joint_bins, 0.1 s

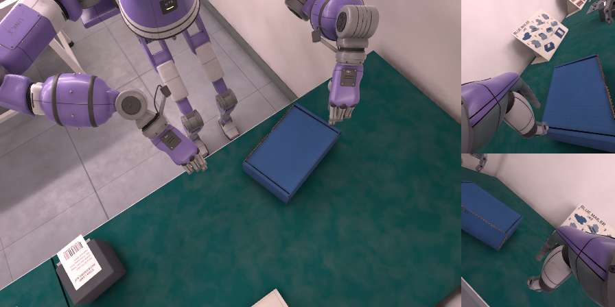R joints 122 60 -116 125 28 -46 76, 508 -152 118, 19 7 -98, 92 32 20, 21, tips 15 22 124, 15 72 125, 7 43 74, -10 40 66. L joints 60 33 -11 98 56 -80 -16, 580 215 142, 11 -8 -99, -80 59 -14, 18, tips 15 -24 124, 15 -70 125, 6 -44 74, -10 -40 66. Torso joints 423. Base. Camera 825 -134 830, -38 9 -92, 47 88 -10

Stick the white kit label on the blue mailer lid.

128 128 128 128 128 128 128 55 128 128 128 128 128 128 128 128 128 128 128 128 128 128 128 128 128 128 128 49 128 128 128 128 128 128 128 128 128 128 128 128 128 126 133 121
